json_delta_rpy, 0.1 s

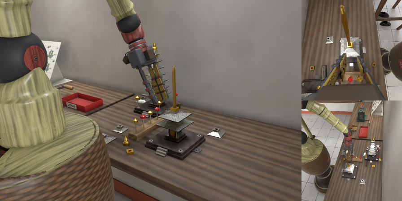R 488 -35 176, 0 -41 -91, -100 1 -1, 35. Base. Camera -257 -604 514, 73 59 -35, 61 -79 -5

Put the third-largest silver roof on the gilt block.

{"arm": {"position": {"x": -10.2, "y": 17.4, "z": -8.4}}}
